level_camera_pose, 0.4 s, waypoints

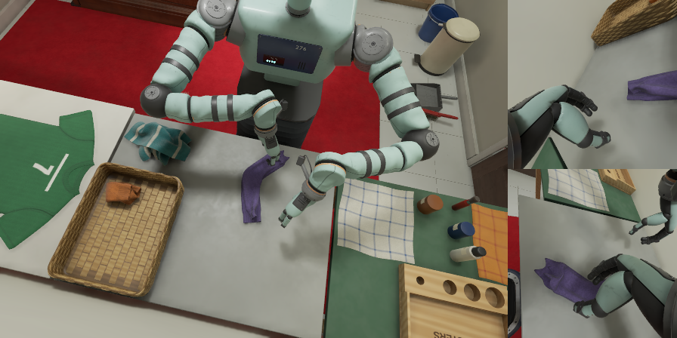R 96 791 432, -12 95 29, 41 31 -86, 42, tips 13 12 105, 18 67 105, 3 67 105. L 154 782 221, -1 100 0, 65 1 76, 40, tips 12 -13 105, 18 -65 106, 3 -66 106. Base. Camera 883, 6 91 42, 100 -6 0
R524698358488595529541531414042t500500500i500500500m500500500 L538696305499600500565501576040t500500500i500500500m500500500 B500500500

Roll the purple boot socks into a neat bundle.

R530701362491599512568515428042 L548693303499600500537500593039
